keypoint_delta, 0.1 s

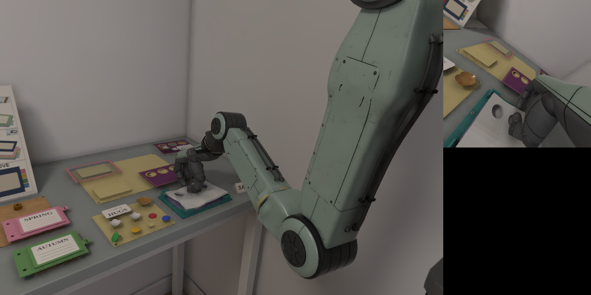R -63 455 802, -3 100 0, -62 -2 78, 3, tips 22 41 128, 25 72 131, 8 54 78, -13 50 70. Base. Camera 461, 3 37 93, 100 -8 0

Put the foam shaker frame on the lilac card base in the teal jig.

R500500500497500503503500496t500499500m500500499r500500500 B500500500
